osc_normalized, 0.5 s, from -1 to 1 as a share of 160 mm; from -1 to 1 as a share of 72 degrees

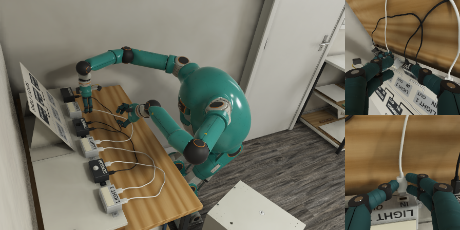R 638 -162 71, -2 9 -100, -13 99 9, 11, tips 0 -14 144, 12 13 146, -12 13 146. L 503 32 147, 46 -65 -61, 26 75 -60, 29, tips 0 23 145, 12 -23 147, -12 -23 147. Base. Camera 744 1147 985, -34 -74 -57, -93 34 13

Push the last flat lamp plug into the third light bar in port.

[0.071, 0.010, -0.007, -0.005, 0.006, 0.000, 0.99, 0.000, 0.000, 0.000, 0.000, 0.000, 0.000, 0.000, 0.000, 0.000, 0.000, 0.000, 0.000, 0.000, 0.000, 0.000, 0.53, 0.000, 0.000, 0.000, 0.000, 0.000, 0.000, 0.000, 0.000, 0.000, 0.000, 0.000, 0.000]
